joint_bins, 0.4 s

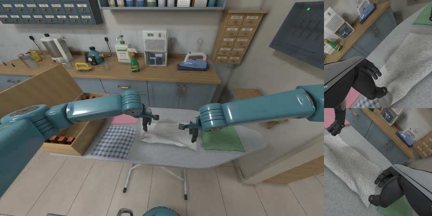R joints 107 31 -117 120 58 -69 101, 436 -107 953, -17 1 -98, 98 -5 -17, 34, tips 15 22 124, 21 71 125, 4 72 125. L joints 75 36 -79 112 49 -85 71, 474 118 952, -18 1 -98, -98 5 18, 34, tips 15 -22 124, 21 -71 125, 4 -72 125. Torso joints 337. Base. Head 6 43. Camera 140 8 1399, 73 7 -68, 10 -99 0

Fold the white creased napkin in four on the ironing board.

121 127 129 119 140 129 128 94 128 128 128 128 128 128 128 128 128 130 126 121 120 140 135 116 93 128 128 128 128 127 128 128 128 128 127 128 128 128 128 128
